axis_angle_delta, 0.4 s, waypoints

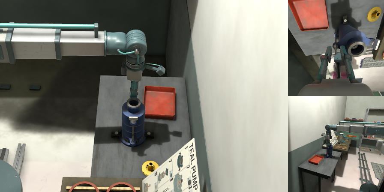R 758 54 163, 0 0 -100, -10 -99 0, 26. Base. Camera 745 -977 1252, 3 68 -73, 100 0 4

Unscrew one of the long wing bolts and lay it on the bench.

position: 0.0 0.0 1.5; rotation: 0.00 0.00 -1.00 27.5
